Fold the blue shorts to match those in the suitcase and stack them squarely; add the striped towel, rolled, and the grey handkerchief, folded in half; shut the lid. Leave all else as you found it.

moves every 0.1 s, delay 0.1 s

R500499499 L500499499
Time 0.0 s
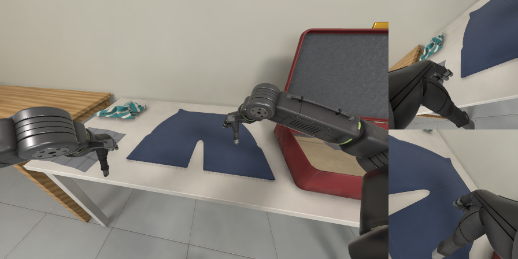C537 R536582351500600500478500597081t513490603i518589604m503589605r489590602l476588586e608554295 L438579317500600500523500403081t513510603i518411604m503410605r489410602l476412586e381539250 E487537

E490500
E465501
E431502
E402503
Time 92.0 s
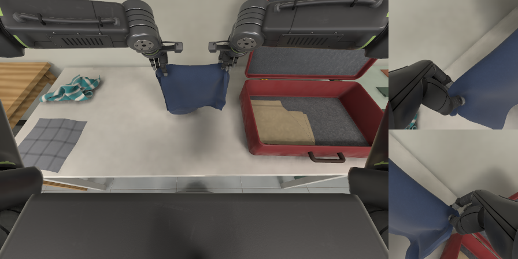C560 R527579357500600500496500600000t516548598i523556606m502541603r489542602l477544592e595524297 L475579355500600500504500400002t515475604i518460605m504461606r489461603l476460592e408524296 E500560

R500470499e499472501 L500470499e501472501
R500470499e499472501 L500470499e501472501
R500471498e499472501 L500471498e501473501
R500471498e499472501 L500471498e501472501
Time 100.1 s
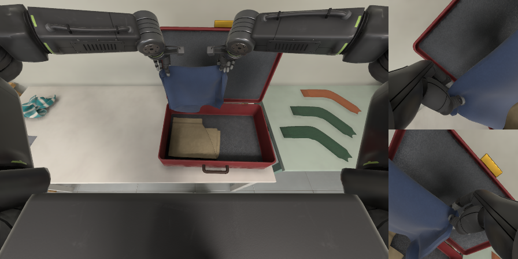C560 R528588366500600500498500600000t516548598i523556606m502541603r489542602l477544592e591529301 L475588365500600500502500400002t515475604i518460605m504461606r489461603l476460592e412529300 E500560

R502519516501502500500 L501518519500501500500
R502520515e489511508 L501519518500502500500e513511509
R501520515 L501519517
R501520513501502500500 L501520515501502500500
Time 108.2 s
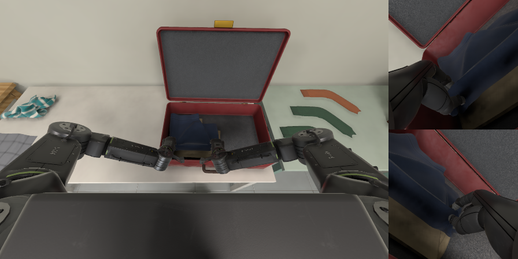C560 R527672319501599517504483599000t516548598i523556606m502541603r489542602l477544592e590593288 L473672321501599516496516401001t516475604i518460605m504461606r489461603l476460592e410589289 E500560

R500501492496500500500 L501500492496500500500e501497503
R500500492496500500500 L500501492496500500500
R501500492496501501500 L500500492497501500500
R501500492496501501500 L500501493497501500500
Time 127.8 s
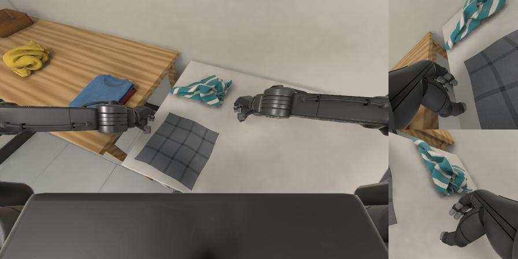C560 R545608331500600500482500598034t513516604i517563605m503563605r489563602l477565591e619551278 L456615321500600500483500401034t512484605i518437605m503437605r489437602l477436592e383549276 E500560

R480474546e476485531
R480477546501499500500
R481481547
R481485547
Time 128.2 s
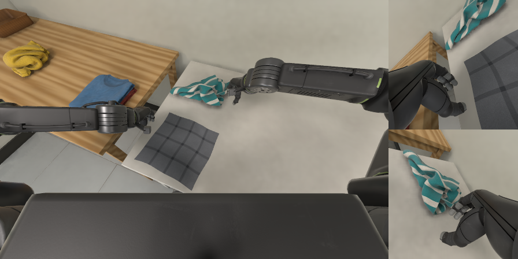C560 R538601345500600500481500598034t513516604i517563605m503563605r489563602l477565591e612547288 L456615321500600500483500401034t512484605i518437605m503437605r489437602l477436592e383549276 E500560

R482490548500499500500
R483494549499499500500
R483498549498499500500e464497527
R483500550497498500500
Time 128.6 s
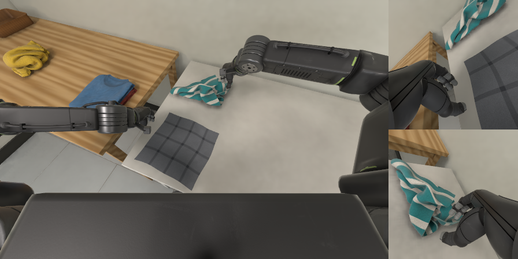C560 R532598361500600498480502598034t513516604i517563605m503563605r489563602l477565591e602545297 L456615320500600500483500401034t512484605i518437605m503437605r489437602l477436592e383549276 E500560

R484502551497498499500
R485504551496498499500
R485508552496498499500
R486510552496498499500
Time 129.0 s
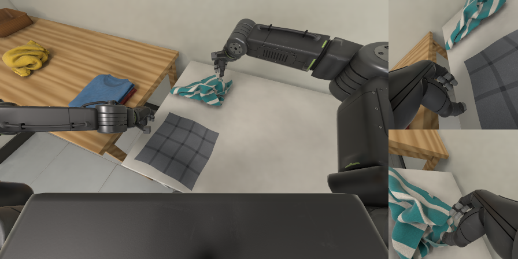C560 R527598378502600493478507597034t513516604i517563605m503563605r489563602l477565591e589545305 L456615320500600500483500401034t512484605i518437605m503437605r489437602l477436592e383548275 E500560

R487512549496498499500
R489513543497498499500
R492512534498499499500
R495511525499499499500
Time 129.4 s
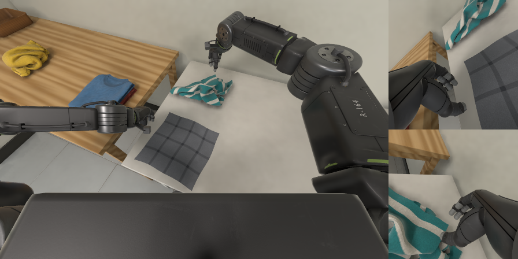C560 R523602393502599487475513596034t513516604i517563605m503563605r489563602l477565591e570549312 L456615320500600500483500401034t512484605i518437605m503437605r489437602l477436592e383548275 E500560

R498508515
hold
hold
hold
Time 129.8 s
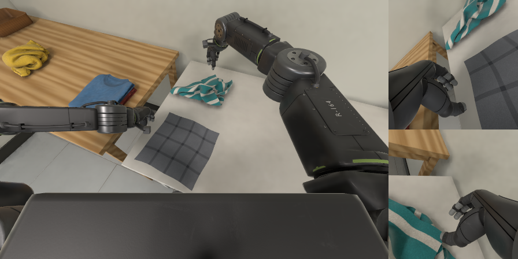C560 R522604398503599486475514596034t513516604i517563605m503563605r489563602l477565591e557552313 L457615320500600500483500401034t512484605i518437605m503437605r489437602l477436592e383548275 E500560

hold
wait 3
R502499497
hold
hold
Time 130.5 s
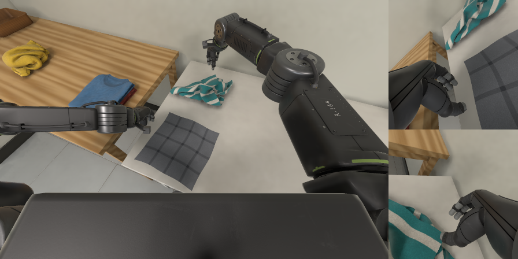C560 R522604399503599487475514596034t513516604i517563605m503563605r489563602l477565591e556552313 L456615320500600500483500401034t512484605i518437605m503437605r489437602l477436592e383548275 E500560

hold
hold
Rt498485500
Rt496478500
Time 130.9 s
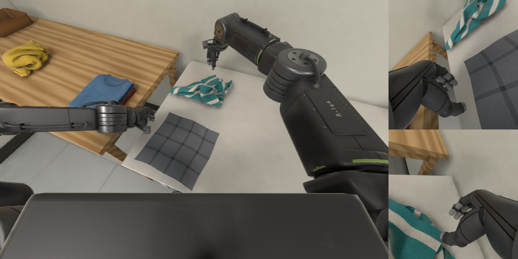C560 R522604398504599487475514596035t513516604i517563605m503563605r489563602l477565591e557552313 L456615320500600500483500401034t512484605i518437605m503437605r489437602l477436592e383548275 E500560

Rt496475497
Rt496477493
Rt497479491
hold
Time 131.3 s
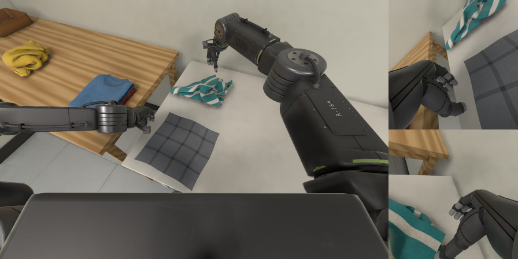C560 R522604398503599487475514596065t508485601i517563605m503563605r489563602l477565591e557552313 L456615320500600500483500401034t512484605i518437605m503437605r489437602l477436592e383548275 E500560

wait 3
R501502498500499500500
R501504498500498500500
R500508498500496500500
R500510498500494500500
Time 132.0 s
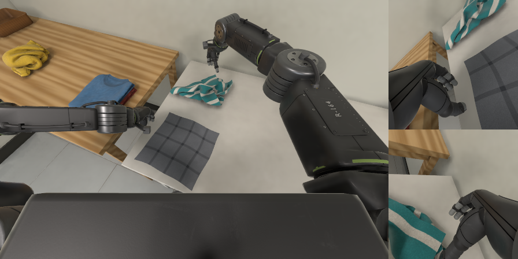C560 R522605398504599487474514596074t506477597i517563605m503563605r489563602l477565591e557553313 L456615320500600500483500401034t512484605i518437605m503437605r489437602l477436592e383548275 E500560

R500512499500493500500
R501512499500493500500
R501512499500493500500
R500513498500493500500
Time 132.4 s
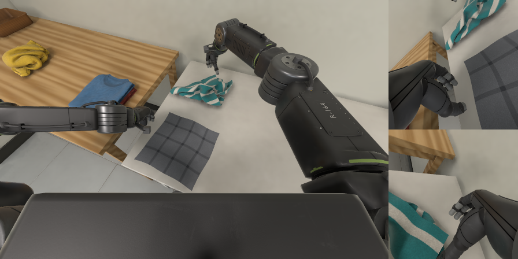C560 R522608399505599487468514594074t506477597i517563605m503563605r489563602l477565591e554555313 L456615320500600500483500401034t512484605i518437605m503437605r489437602l477436592e383548275 E500560

R500512499500493500500
R500512499501494500500
R500513498e475507498
R501513496e475507497
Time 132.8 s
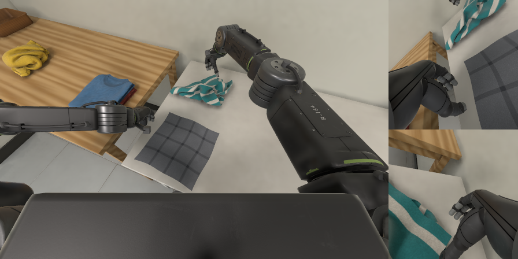C560 R521612399505599487461514591074t506477597i517563605m503563605r489563602l477565591e549557313 L456615320500600500483500401034t512484605i518437605m503437605r489437602l477436592e383548275 E500560

R502513495t500498499e484507497
R502513495e501508500
R502511494e516508502
R504508493500500500500e525507502
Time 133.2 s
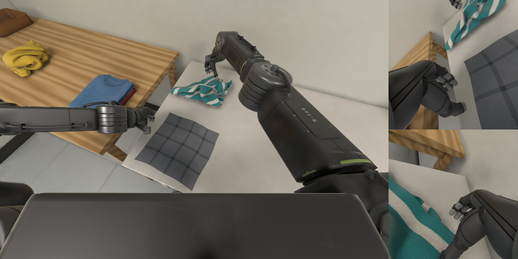C560 R521617399506599487459514590073t507477597i517563605m503563605r489563602l477565591e544560312 L457615320500600500483500401034t512484605i518437605m503437605r489437602l477436592e383549275 E500560

R504504491e531505500
R505501488
R506499486
R507499485
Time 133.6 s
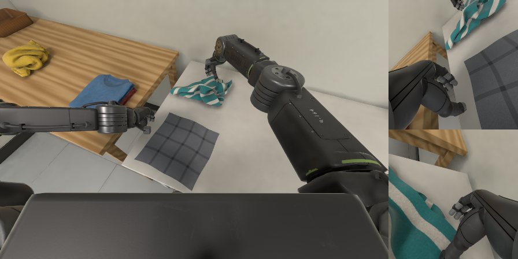C560 R522619397506599487459514590073t507478597i517563605m503563605r489563602l477565591e553561312 L456615320500600500483500401034t512484605i518437605m503437605r489437602l477436592e383549275 E500560

R507499485
R506499487
R504500489
R503500492
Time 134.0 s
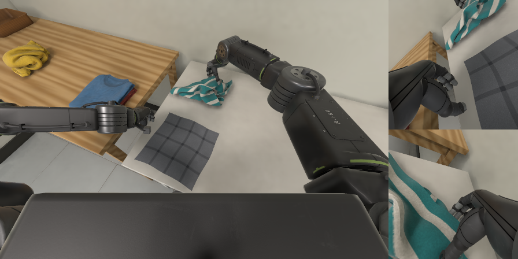C560 R524619393506599488459514590073t507477597i517563605m503563605r489563602l477565591e564561312 L456615320500600500483500401034t512484605i518437605m503437605r489437602l477436592e383549275 E500560

hold
R501499496
hold
hold
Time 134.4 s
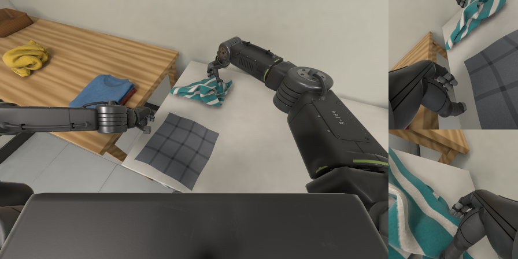C560 R525620392506599487459514590073t507477597i517563605m503563605r489563602l477565591e567561311 L456615320500600500483500401034t512484605i518437605m503437605r489437602l477436592e383549275 E500560

hold
R501499499
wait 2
R500499498499501500500
R500499498498503499500
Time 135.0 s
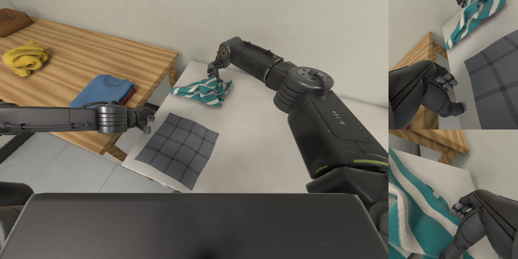C560 R525620392506599487459514590073t507477597i517563605m503563605r489563602l477565591e567561311 L456615320500600500483500401034t512484605i518437605m503437605r489437602l477436592e383549275 E500560

R500498499496505499500
R500498499495507498500
R499497499495507498500
R499498499494508498500
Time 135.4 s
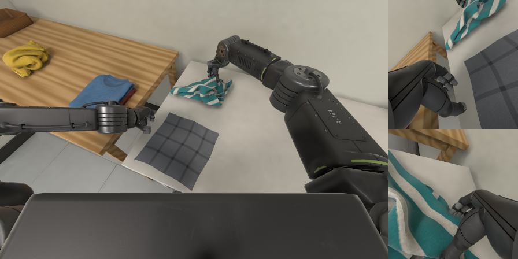C560 R524619391506598482464519592073t507477597i517563605m503563605r489563602l477565591e565561312 L456615320500600500483500401034t512484605i518437605m503437605r489437602l477436592e383549275 E500560

R499498499494508498500
R499498499494508498500
R500498498494507498500
R499498498495506498500
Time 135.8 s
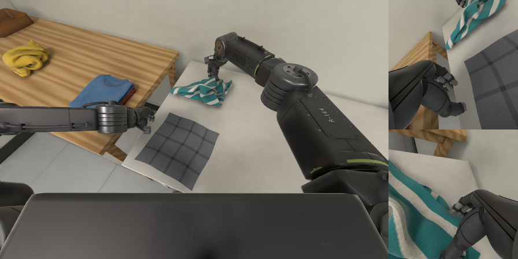C560 R524619392506597475473526593073t507477597i517563605m503563605r489563602l477565591e558560312 L456615320500600500483500401034t512484605i518437605m503437605r489437602l477436592e383549275 E500560

R500498497496505498500
R500499497497504498500
hold
hold
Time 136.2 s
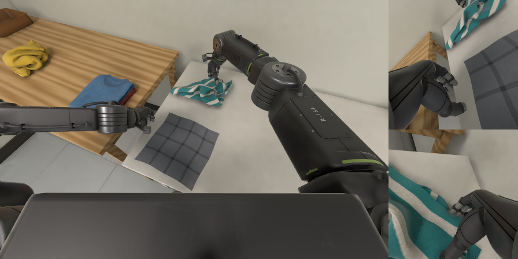C560 R524619391507595470479530593074t507477597i517563605m503563605r489563602l477565591e552559312 L456615320500600500483500401034t512484605i518437605m503437605r489437602l477436592e383549275 E500560

hold
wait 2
Rt501505503
Rt501513506
Rt503521506
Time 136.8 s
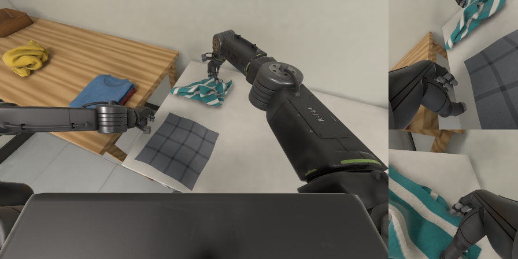C560 R524619391507595470479531593072t507478598i517563605m503563605r489563602l477565591e550559312 L456615320500600500483500401034t512484605i518437605m503437605r489437602l477436592e383549275 E500560

Rt504527505
Rt505532503
Rt504526500
hold
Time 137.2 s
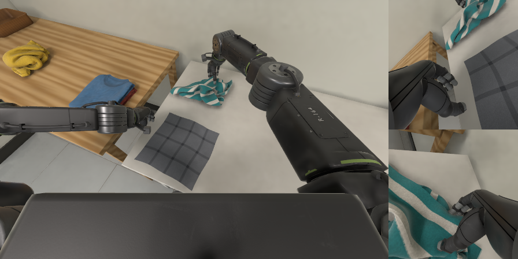C560 R524619391507595470479531593042t511508605i517563605m503563605r489563602l477565591e550559312 L456615320500600500483500401034t512484605i518437605m503437605r489437602l477436592e383549275 E500560

Rt501507499
hold
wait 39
Rt499504500i500495500m500496500r500494500l500494500
hold
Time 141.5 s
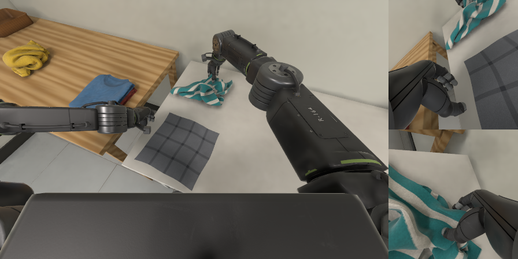C560 R524619391507595470479531593027t513523605i517562605m503563605r489563603l477564591e550559312 L456615320500600500483500401034t512484605i518437605m503437605r489437602l477436592e383549275 E500560

Ri500495500m500496500r500494500l500494500
Rt500505500i500495500m500496500r500494500l500495500
Ri500495500m500496500r500494500l500495500
Rt500505500i500495500m500496500r500494500l500495500
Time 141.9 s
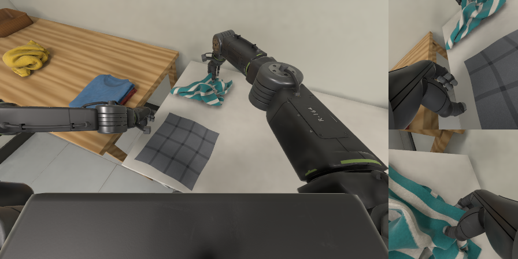C560 R524619391507595470479531593016t513528605i517556605m503557605r489554603l477556592e550559312 L456615320500600500483500401034t512484605i518437605m503437605r489437602l477436592e383549275 E500560

Rt500506500i500494500m500496501r500494499l500495500
Rt500506500i500494500m500496501r500494499l500495500
Rt500507500i500494500m500495500r500494500l500495500
Rt500507499i500494499m500494499r500495500l501495500
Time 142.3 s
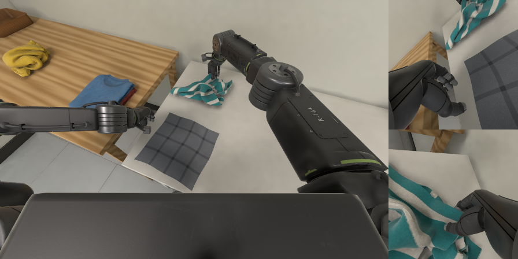C560 R524619391507595470479531593006t513533605i517549606m504552606r489547602l476550592e550559312 L456615320500600500483500401034t512484605i518437605m503437605r489437602l477436592e383549275 E500560

Rt500508498i500493499m500494499r500494500l501495500
Rt500507498i500493499m500494499r500494500l500495500
Rm500494499r501494499l500495500
Rt500505499i500497499m500493499l500496500
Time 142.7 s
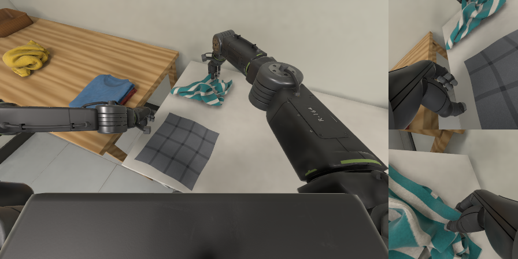C560 R524619391507595470479531593002t512533606i518546606m503548606r489541603l477543592e550559312 L456615320500600500483500401034t512484605i518437605m503437605r489437602l477436592e383549275 E500560

Rm500493499
Rm500492499r500499500
Rt500508498i500497499m500495498l500499500
Rt501520494i499492497m501494496
Rt503529489i499486495m501492495
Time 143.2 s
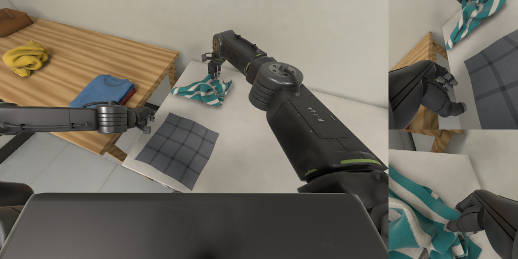C560 R524619391507595470479531593001t512532606i518545606m502545608r490538602l477540592e550559312 L456615320500600500483500401034t512484605i518437605m503437605r489437602l477436592e383549275 E500560

Rt504536483i498482492m501489494
hold
Ri496483492
Rt503532484
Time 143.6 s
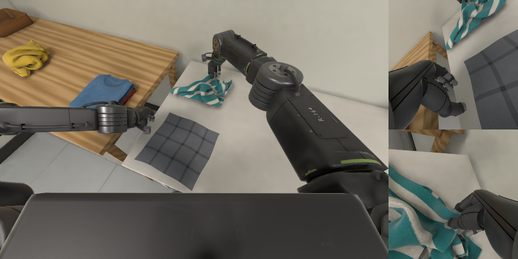C560 R524619391507595470479531593000t513536606i520545606m501544606r489538602l477540592e550559312 L456615320500600500483500401034t512484605i518437605m503437605r489437602l477436592e383549275 E500560

R501498498
R502494497502501501500
R502489495504501501500
R504482492506502501500
R505477490508502502500
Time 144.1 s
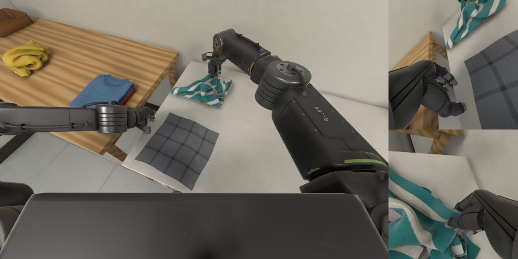C560 R524617391507596472480529594000t513537605i519546606m501544606r489538602l477540592e554559313 L457615320500600500483500401034t512484605i518437605m503437605r489437602l477436592e383549275 E500560

R506473488509502503500e546485497
R506473487509502503500
R507472487509502503500
R507473486508502504500
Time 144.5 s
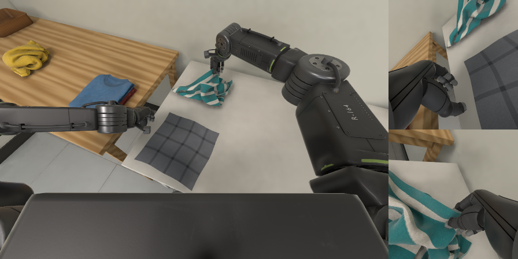C560 R525609388504598482481518597000t513537605i519546606m501544606r489538602l477540592e569554312 L456615320500600500483500401034t512484605i518437605m503437605r489437602l477436592e383548275 E500560

R508473486508502506500
R509473486508503507500
R510474485508503508500
R510474485507503508500
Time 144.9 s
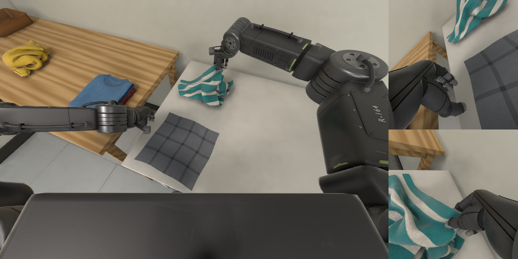C560 R527600385498600492483508598000t513537605i519546606m501544606r489538602l477540592e581550309 L456615320500600500483500401034t512484605i518437605m503437605r489437602l477436592e383548275 E500560

R511475485507503508500
R512475485507503509500
R512477485507503508500e527494484
R511480486506502507500
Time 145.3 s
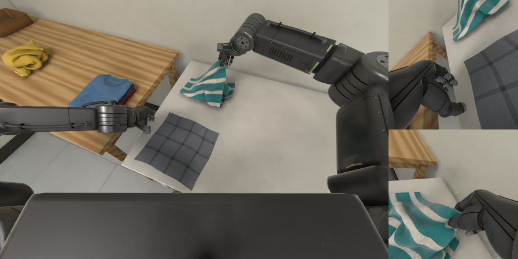C560 R531593380489599500487498599000t513537605i520546606m501544606r489538602l477540592e591549304 L456615320500600500483500401034t512484605i518437605m503437605r489437602l477436592e383548275 E500560

R509484488505502506500
R506488490504501505500
R504492493
hold
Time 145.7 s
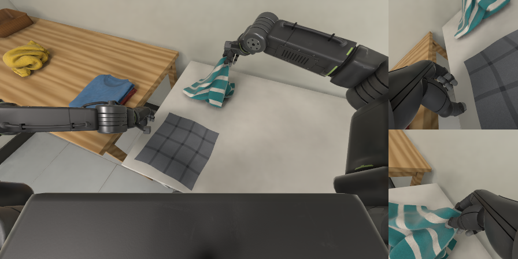C560 R533588377482598506489492599000t513538605i520546606m501544606r489538602l477540592e599548299 L456615320500600500483500401034t512484605i518437605m503437605r489437602l477436592e383549275 E500560

hold
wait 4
R500499500
hold
hold
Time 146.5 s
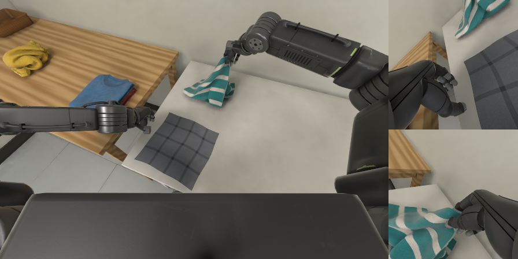C560 R533587377482598507489491599000t513538605i520546606m501544606r489538602l477540592e600547299 L456615320500600500483500401034t512484605i518437605m503437605r489437602l477436592e383549275 E500560

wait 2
L500499499
R500497499 L500497499
R500493499e498493501 L500493499e501493500
R500487499e499487501 L500487499e501488501
R500481499e499481501 L501481499e501481501
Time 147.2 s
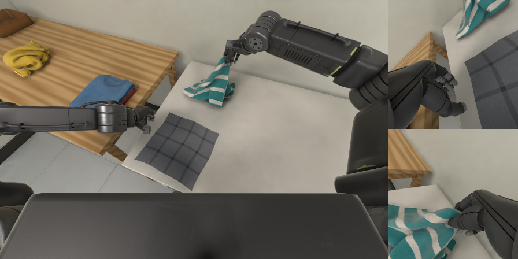C560 R533587377482598507489491599000t513538605i520546606m501544606r489538602l477540592e600548299 L456615320500600500483500401034t512484605i518437605m503437605r489437602l477436592e383549275 E500560

R500476499e499476501 L501476499e501477501
R500471499e499472501 L500471499e501471501
R500467499e499468501 L500467499e500468501
R500462499e499467501 L500462499e500466500
